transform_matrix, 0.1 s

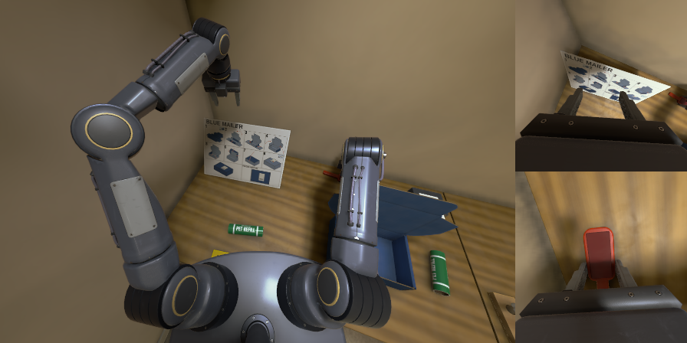R 572 -459 15, -6 -13 -99, -90 44 0, 51. L 629 110 423, 34 0 -94, 0 -100 0, 68. Base. Head 0 53. Camera 48 -1 774, 60 0 -80, 0 -100 0
right matrix: -0.434 -0.899 -0.058 0.572 -0.890 0.438 -0.125 -0.459 0.138 -0.003 -0.990 0.015; gripper: 0.051
left matrix: 0.939 -0.003 0.343 0.629 -0.004 -1.000 0.001 0.110 0.343 -0.002 -0.939 0.423; gripper: 0.068
base: 0.000 0.000 0.000
head: -0.001 0.926

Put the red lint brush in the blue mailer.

right matrix: -0.433 -0.899 -0.062 0.572 -0.890 0.438 -0.126 -0.460 0.141 0.000 -0.990 0.016; gripper: 0.048
left matrix: 0.939 -0.002 0.345 0.629 -0.003 -1.000 0.002 0.110 0.345 -0.003 -0.939 0.423
